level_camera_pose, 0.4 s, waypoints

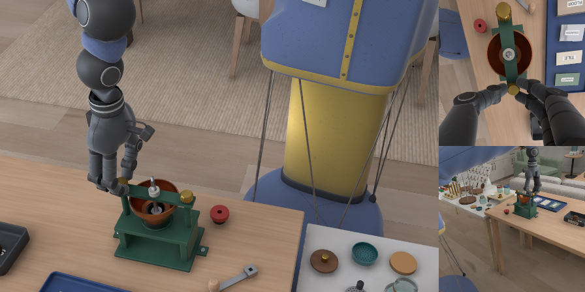R -198 743 731, 0 100 1, -42 1 -91, 13, tips 0 -19 176, 15 17 178, -15 17 177. Camera 925, 0 67 74, 100 0 0
R450686433500600501458501409013t500500500i500500500m500500500

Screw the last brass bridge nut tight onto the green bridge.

R451685433500600501452501412000t500510496i500494498m500493498
